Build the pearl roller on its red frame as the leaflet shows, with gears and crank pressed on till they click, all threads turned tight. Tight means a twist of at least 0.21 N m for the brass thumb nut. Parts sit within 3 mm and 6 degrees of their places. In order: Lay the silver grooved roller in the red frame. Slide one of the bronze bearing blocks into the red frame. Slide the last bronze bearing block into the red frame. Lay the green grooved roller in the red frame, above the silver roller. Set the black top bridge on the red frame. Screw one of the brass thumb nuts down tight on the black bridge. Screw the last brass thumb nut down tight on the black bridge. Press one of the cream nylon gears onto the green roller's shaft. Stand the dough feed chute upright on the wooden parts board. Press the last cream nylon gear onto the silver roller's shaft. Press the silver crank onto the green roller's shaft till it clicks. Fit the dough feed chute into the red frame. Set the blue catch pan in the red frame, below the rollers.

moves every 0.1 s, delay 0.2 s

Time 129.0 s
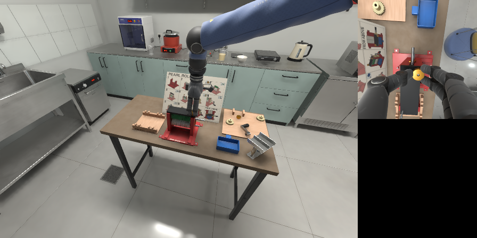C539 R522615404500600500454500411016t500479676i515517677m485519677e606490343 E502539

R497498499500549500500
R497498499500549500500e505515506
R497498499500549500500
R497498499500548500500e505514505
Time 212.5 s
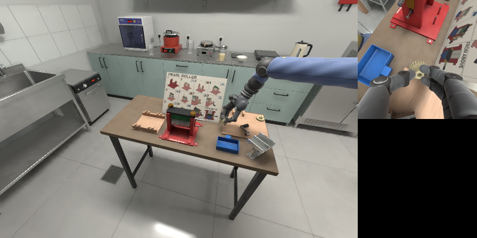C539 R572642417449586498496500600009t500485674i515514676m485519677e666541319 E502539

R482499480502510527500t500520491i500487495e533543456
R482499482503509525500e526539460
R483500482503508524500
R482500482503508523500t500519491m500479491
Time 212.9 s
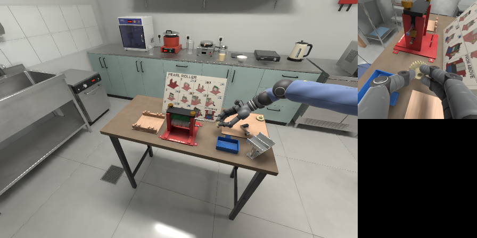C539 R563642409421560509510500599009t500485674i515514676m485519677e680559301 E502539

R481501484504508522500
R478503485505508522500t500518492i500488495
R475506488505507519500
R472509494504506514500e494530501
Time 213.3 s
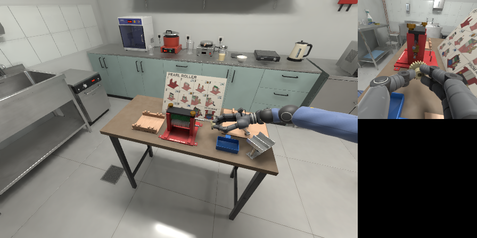C539 R555641403407532520522500598009t500485675i515514677m485519677e685574289 E502539

R477510498502504508500e492522507
R500497501501500500500
R499498499500500500500
hold
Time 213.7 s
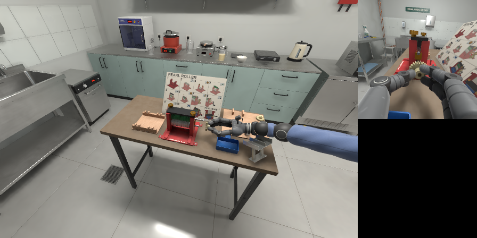C539 R549642401405519526526500596009t500484675i515514677m485519677e684579289 E502539

hold
hold
hold
hold
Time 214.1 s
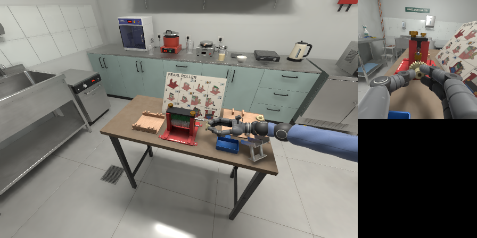C539 R549641402405519526527500596009t500484675i515514677m485519677e684579289 E502539

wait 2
Ri500489496
hold
R499495496500500501500
R500490492501500502500
R501487490502500503500t500517493m500480492
R501487489501500504500
R502488490501500504500i500490496
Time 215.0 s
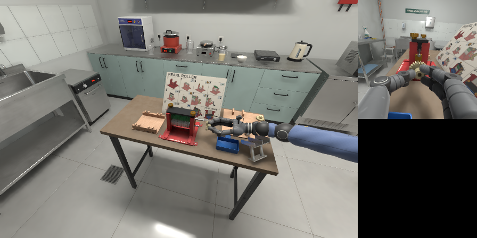C539 R549639399405517526527499596009t500484675i515514677m485519677e686579286 E502539

R502488491501500503500t500517493
R501488490501500503500t500516493i500491497m500481492
R501489490501500503500
R501493493501499502500t500515494i500492497
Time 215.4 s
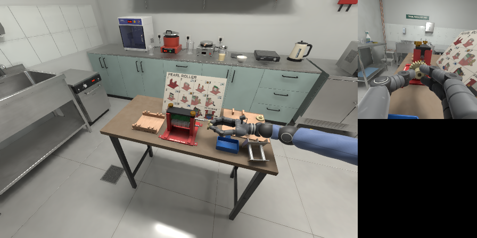C539 R550634396404512527527500596009t500484675i515514677m485519677e688579281 E502539

Rm500482493
R499499499500500501500t500514494
hold
R499498499
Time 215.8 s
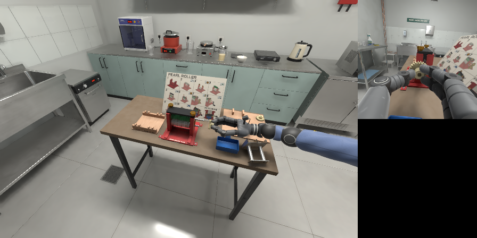C539 R551632394404509526526499596010t500484675i515514677m485519677e688579280 E502539

Rt500513494i500493497m500483493
hold
hold
R498499500
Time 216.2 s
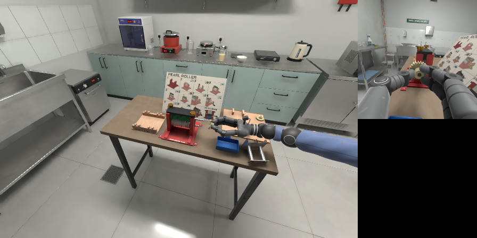C539 R551632393404509526527500596010t500484675i515514677m485519677e688579280 E502539

Rt500514494
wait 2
R497498505500503498500
R495497511499505497500
R494497513499506497500
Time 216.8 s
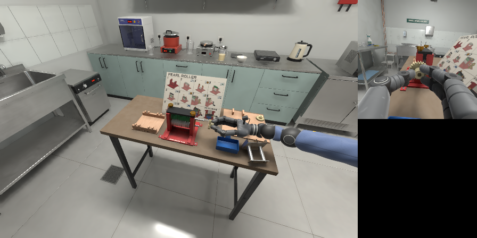C539 R551632394404509527527500596010t500484675i515514677m485519677e688579280 E502539

R495497511499505497500e499495505
R497497506499503498500e499496504
R498498503500502499500
hold
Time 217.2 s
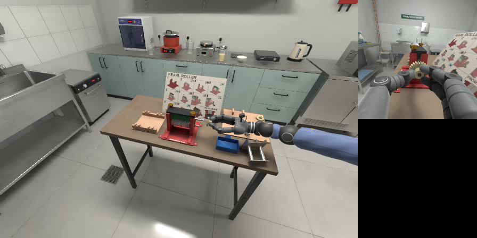C539 R549631400407514534534500594010t500484675i515514677m485519677e687578282 E502539

hold
hold
R496499500
R493500500
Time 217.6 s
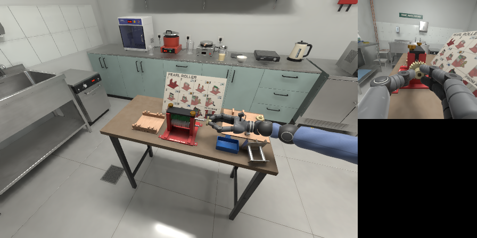C539 R549631400407514535535500594010t500484675i515514677m485519677e687578282 E502539

R493500501
R493499501
R491498501
R490498501
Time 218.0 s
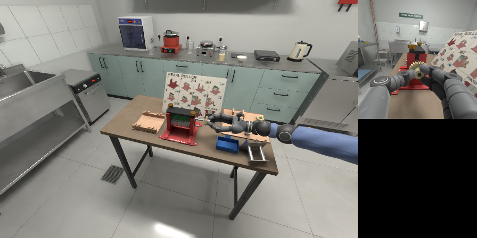C539 R546632401407514535535500594010t500484675i515514677m485519677e686579284 E502539

R491499501
R492499501m500482492
R493499501
R494499501t500512495i500494498m500483493
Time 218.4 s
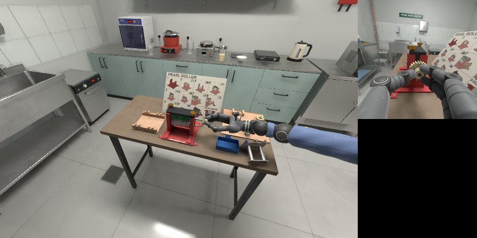C539 R543632402407514535535500594010t500484675i515514677m485519677e685580287 E502539

hold
Rt500515493i500492497m500481492
hold
hold
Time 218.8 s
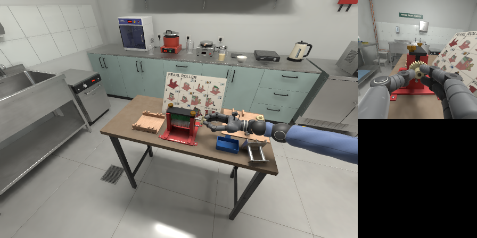C539 R542632402407514535535500594010t500484675i515514677m485518677e685581288 E502539

R493499501
R488499502
R486499503
R486499503
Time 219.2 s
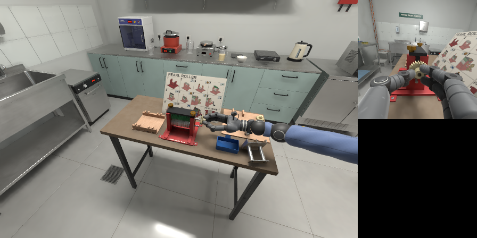C539 R539632403407514535535500594010t500484675i515514677m485518677e684581289 E502539

R486499503e495500510
R487499503
R490499502
R493500501
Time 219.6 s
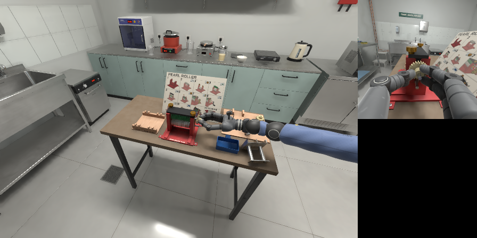C539 R534632405407514535535500594010t500484675i515514677m485518677e681582294 E502539

R493500501t500518492i500488495m500484494
R492500501i500487495m500483494
R490500502t500519491i500486494
R489500503
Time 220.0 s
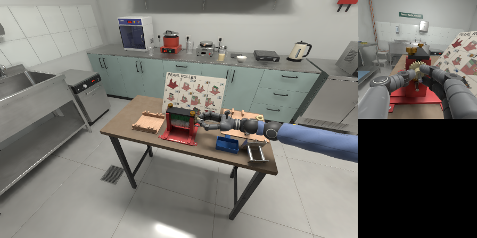C539 R533632405407514535535499594009t500484674i515514677m485518677e680582295 E502539

Rt500519491m500482493
R489500502t500521491i500485494m500481493
Rt500522490i500484493m500480492
Rt500523489m500479492
R490500502i500483493
R495500501
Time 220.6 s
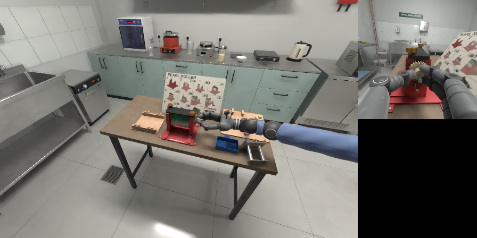C539 R532632405407514535535499594009t500484674i515514676m485518677e680583295 E502539

R500500499
R503500498
R504500498
R503500498
hold
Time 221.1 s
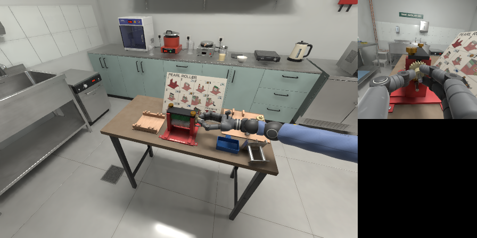C539 R534632405407514535535499594009t500484674i515513676m485518677e682582293 E502539

Rt500522490i500485493m500481492
hold
Rt500516493i500489495m500486495
R501500499t500505498i500496499m500495499
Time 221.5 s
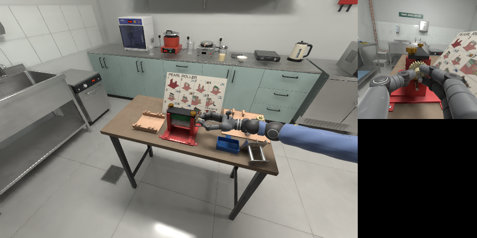C539 R534632404407514535535499594009t500484675i515514676m485518677e682582293 E502539

R500500499t500499500i500501500m500501500
R499500499t500498500i500502500m500502500
Rt500497499i500503499m500503499
R505499497499499499500t500496500i500504500m500504500
R515497493499496497500t500486501i500516501m500512500
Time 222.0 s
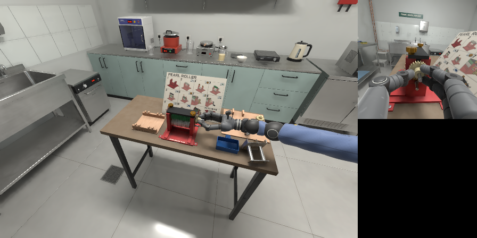C539 R534632405407514535535499594014t500481675i515516677m485520678e682582293 E502539

R531494488499490494500t500478501i500526500m500520500e510479488
R543492484498484491500t500473501i500529500m500525500
R543492485497481488500t500472501i500528500m500527500
R537493488498479487500t500472500i500526500m500528500
